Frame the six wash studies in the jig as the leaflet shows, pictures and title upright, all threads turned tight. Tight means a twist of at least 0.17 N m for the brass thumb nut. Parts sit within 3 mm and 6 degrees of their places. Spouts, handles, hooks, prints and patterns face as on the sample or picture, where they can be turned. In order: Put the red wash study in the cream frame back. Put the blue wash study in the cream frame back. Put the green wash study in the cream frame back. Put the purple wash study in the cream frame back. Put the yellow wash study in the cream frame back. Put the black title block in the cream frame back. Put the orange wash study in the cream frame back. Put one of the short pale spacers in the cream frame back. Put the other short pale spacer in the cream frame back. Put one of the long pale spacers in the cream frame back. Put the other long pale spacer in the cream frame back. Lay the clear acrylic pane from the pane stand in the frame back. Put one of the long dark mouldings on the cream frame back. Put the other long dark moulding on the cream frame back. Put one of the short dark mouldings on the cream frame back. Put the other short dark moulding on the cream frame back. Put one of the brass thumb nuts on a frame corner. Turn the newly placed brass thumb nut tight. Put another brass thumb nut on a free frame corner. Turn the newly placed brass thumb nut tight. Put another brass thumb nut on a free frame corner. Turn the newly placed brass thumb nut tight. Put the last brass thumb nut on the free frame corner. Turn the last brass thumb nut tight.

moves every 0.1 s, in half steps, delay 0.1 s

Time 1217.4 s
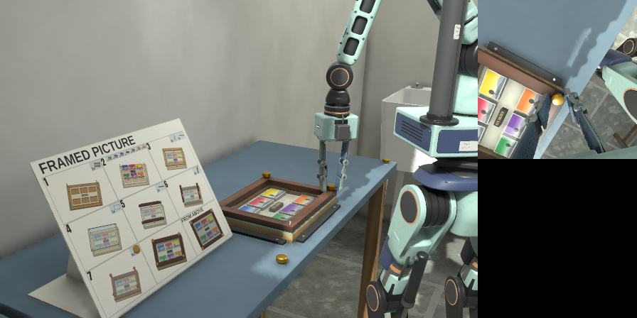C516 R565609576499600500597501525032e599458573

hold
hold
hold
hold
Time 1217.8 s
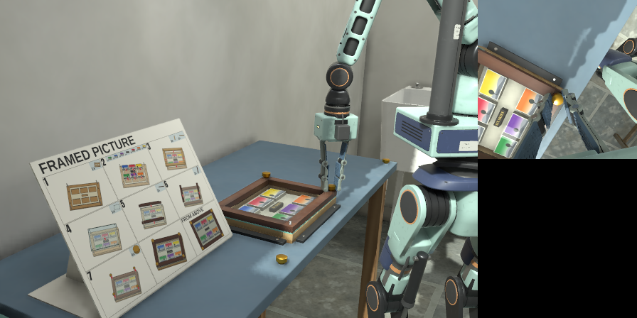C516 R565609576499600500597501525022e598458573

hold
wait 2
R500500500500500500510
hold
hold
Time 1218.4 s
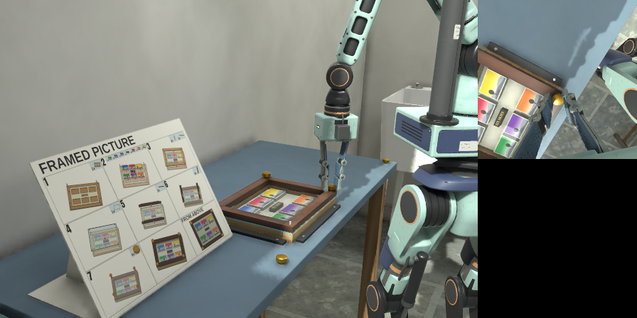C516 R565609576499600500597501525024e598458573

hold
R500502500500500500480
hold
hold
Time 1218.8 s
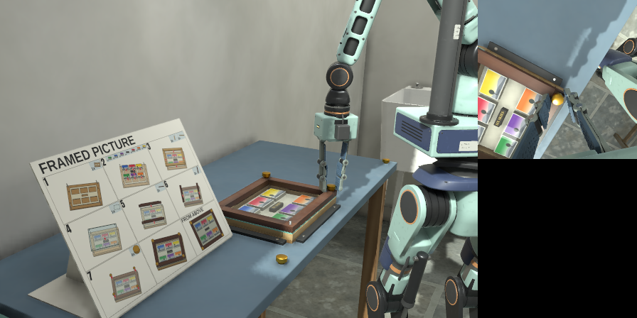C516 R565609576499600500597501525025e598458573

hold
hold
hold
hold
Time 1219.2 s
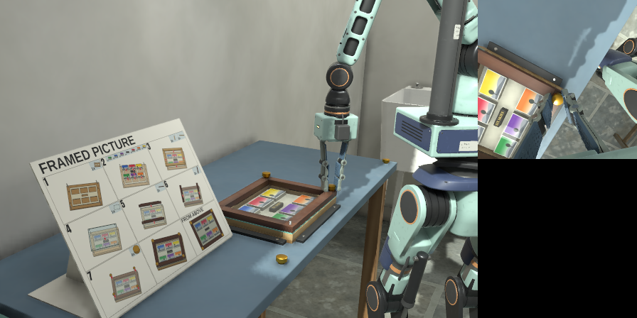C516 R565609576499600500597501525022e598458573

hold
R500500500500500500510
hold
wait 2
R500502500500500500479
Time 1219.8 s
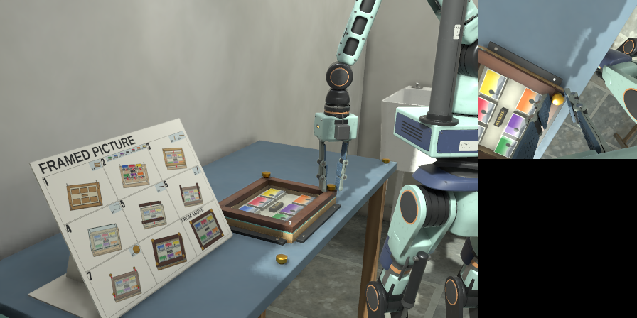C516 R565609576499600500597501525032e598458573

hold
hold
hold
hold
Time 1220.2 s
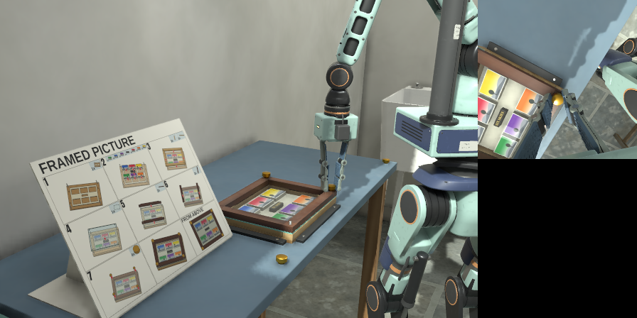C516 R565609576499600500597501525022e598458573

hold
hold
hold
R500500500500500500510
hold
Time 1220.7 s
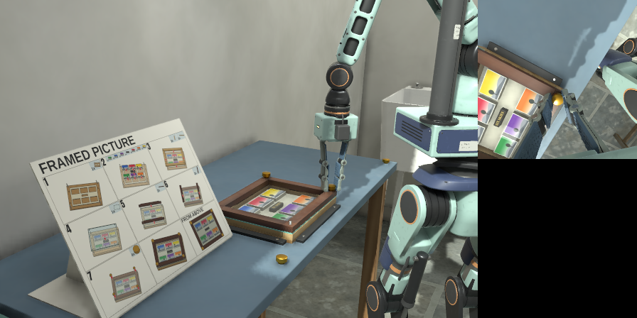C516 R565609576499600500597501525022e598458573

hold
hold
R498502500500500500480
hold
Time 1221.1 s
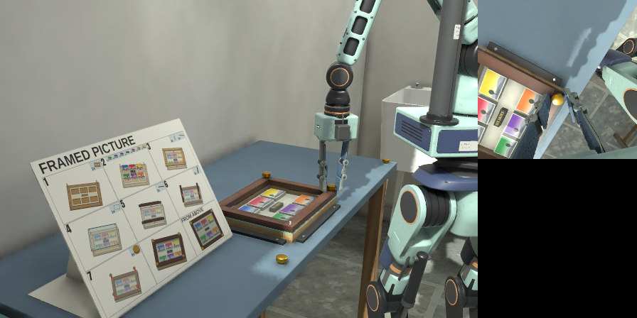C516 R565609576499600500597501525032e598458573

hold
hold
hold
hold
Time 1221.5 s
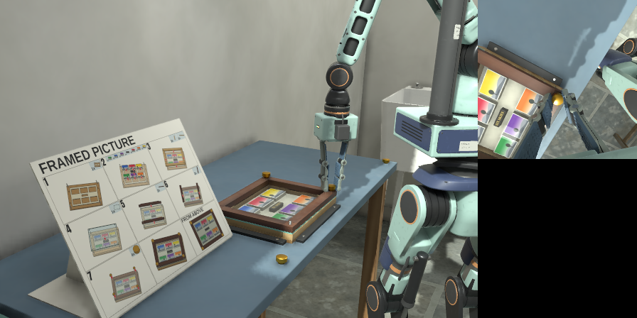C516 R565609576499600501597501525022e598458573

hold
hold
R500500500500500500510
hold
hold
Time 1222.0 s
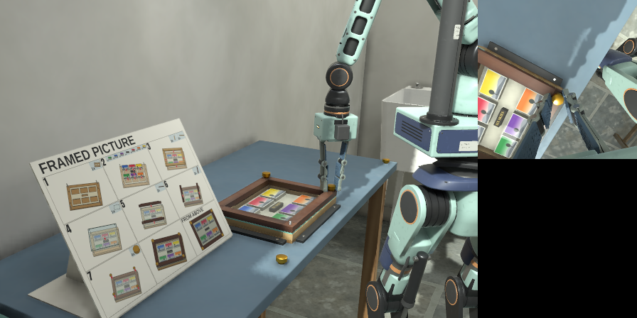C516 R565609576499600501597501525033e598458573

hold
R500502500500500500490
R500502500500500500490
R500502500500500500481
